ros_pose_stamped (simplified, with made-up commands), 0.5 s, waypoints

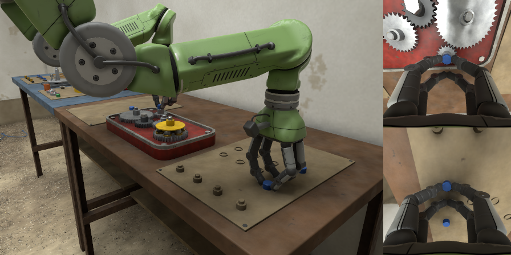R 428 -328 799, 0 0 -100, -1 100 0, 14, tips 18 -15 146, 18 15 146, -18 6 143, -18 -6 143. L 479 140 857, 0 1 -100, 7 100 1, 14, tips 18 14 147, 18 -16 147, -18 -6 144, -18 6 144. Base. Camera -15 -624 1082, 59 74 -32, 78 -62 -1
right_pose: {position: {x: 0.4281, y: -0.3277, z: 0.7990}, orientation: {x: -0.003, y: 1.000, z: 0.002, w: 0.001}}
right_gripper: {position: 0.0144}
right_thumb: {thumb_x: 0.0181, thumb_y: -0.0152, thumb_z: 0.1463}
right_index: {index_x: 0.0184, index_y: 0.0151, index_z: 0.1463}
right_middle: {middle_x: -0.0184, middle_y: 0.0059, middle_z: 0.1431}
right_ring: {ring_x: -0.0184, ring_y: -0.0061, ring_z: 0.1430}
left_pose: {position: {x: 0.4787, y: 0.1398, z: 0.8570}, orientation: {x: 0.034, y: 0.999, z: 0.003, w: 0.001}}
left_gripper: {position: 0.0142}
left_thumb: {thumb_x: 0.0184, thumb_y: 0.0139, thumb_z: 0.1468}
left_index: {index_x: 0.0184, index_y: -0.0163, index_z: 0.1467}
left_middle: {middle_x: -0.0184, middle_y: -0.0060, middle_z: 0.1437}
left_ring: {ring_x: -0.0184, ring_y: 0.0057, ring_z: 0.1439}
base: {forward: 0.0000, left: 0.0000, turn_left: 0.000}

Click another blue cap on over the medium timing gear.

right_pose: {position: {x: 0.4284, y: -0.2968, z: 0.8315}, orientation: {x: -0.010, y: 1.000, z: 0.002, w: 0.001}}
right_gripper: {position: 0.0006}
right_thumb: {thumb_x: 0.0181, thumb_y: -0.0035, thumb_z: 0.1415}
right_index: {index_x: 0.0184, index_y: -0.0017, index_z: 0.1394}
right_middle: {middle_x: -0.0184, middle_y: -0.0010, middle_z: 0.1402}
right_ring: {ring_x: -0.0184, ring_y: 0.0007, ring_z: 0.1401}
left_pose: {position: {x: 0.4792, y: 0.1403, z: 0.8603}, orientation: {x: 0.034, y: 0.999, z: 0.003, w: 0.000}}
left_gripper: {position: 0.0162}
left_thumb: {thumb_x: 0.0184, thumb_y: 0.0157, thumb_z: 0.1470}
left_index: {index_x: 0.0184, index_y: -0.0175, index_z: 0.1468}
left_middle: {middle_x: -0.0184, middle_y: -0.0073, middle_z: 0.1439}
left_ring: {ring_x: -0.0184, ring_y: 0.0070, ring_z: 0.1442}
